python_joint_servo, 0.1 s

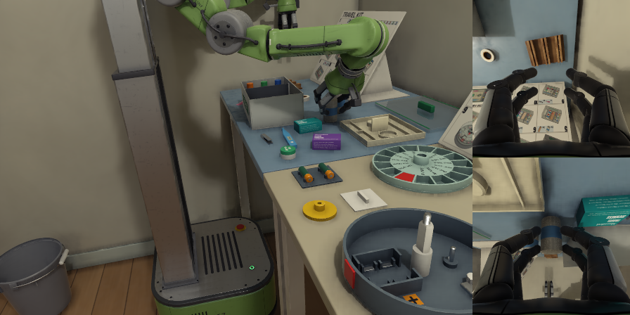R joints 29 -18 52 57 163 139 -76, 411 -216 855, 0 64 -76, -100 0 0, 29, tips 18 -23 146, 18 22 146, -18 26 147, -18 -26 147. L joints 15 -31 89 55 62 -150 -48, 440 290 995, 0 0 -100, 8 100 0, 45, tips 19 30 147, 18 -30 146, -18 -31 146, -18 31 147. Torso joints 775. Base. Camera 26 -1102 1147, 10 91 -41, 98 -16 -11
right.servo_j([0.501, -0.319, 0.908, 0.988, 2.851, 2.425, -1.322])
right.gripper.move(0.029)
right.move_thumb(0.018, -0.023, 0.146)
right.move_index(0.018, 0.022, 0.146)
right.move_middle(-0.018, 0.026, 0.147)
right.move_ring(-0.018, -0.026, 0.147)
left.servo_j([0.256, -0.535, 1.554, 0.959, 1.082, -2.615, -0.832])
left.gripper.move(0.045)
left.move_thumb(0.019, 0.030, 0.147)
left.move_index(0.018, -0.030, 0.146)
left.move_middle(-0.018, -0.031, 0.146)
left.move_ring(-0.018, 0.031, 0.147)
torso.move(0.775)
base.move(0.000, 0.000, 0.000)

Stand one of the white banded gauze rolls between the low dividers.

right.servo_j([0.501, -0.362, 0.990, 1.012, 2.788, 2.526, -1.358])
right.gripper.move(0.030)
right.move_thumb(0.018, -0.023, 0.147)
right.move_index(0.018, 0.023, 0.146)
right.move_middle(-0.018, 0.022, 0.146)
right.move_ring(-0.018, -0.021, 0.146)
left.servo_j([0.257, -0.536, 1.555, 0.960, 1.082, -2.615, -0.832])
left.move_thumb(0.019, 0.031, 0.147)
